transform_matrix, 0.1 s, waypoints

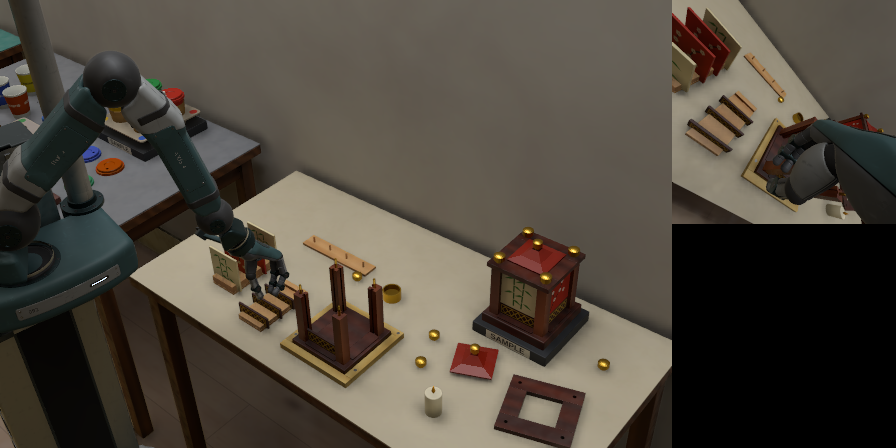R 216 431 161, 21 -17 -96, 0 99 -17, 18, tips 15 30 125, 24 63 126, 7 64 126. Base. Camera 1491 -230 1361, -67 45 -59, 60 80 -7
matrix: -0.978 -0.001 0.209 0.216 -0.037 0.985 -0.168 0.431 -0.206 -0.172 -0.963 0.161; gripper: 0.018; thumb: 0.015 0.030 0.125; index: 0.024 0.063 0.126; middle: 0.007 0.064 0.126
base: 0.000 0.000 0.000

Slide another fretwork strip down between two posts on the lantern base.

matrix: -0.973 -0.057 0.222 0.190 -0.086 0.989 -0.124 0.446 -0.213 -0.140 -0.967 0.149; gripper: 0.017; thumb: 0.014 0.031 0.125
